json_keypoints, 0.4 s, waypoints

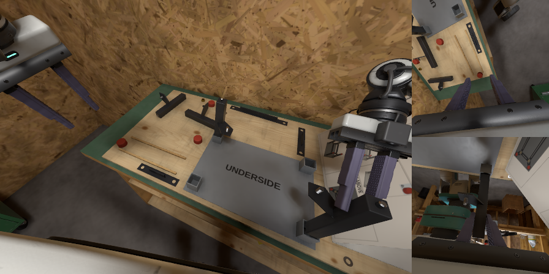R 274 -249 211, -79 21 -57, -26 -96 1, 30. L 367 340 285, 24 7 -97, -86 47 -18, 54. Base. Head 9 49. Camera 147 12 508, 65 10 -75, 15 -99 0
{"right": {"points": [368.7, -274.8, 279.7, 280.3, -225.6, 210.6, 267.3, -273.4, 211.1]}, "left": {"points": [338.3, 330.9, 401.0, 335.3, 357.3, 278.3, 398.8, 322.4, 291.3]}, "base": [0.0, 0.0, 0.000], "head": [0.155, 0.853]}

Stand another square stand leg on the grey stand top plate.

{"right": {"points": [369.2, -275.1, 269.2, 276.3, -239.9, 201.1, 270.9, -259.6, 201.3]}, "left": {"points": [338.1, 331.0, 401.1, 335.2, 357.3, 278.4, 398.6, 322.4, 291.5]}}
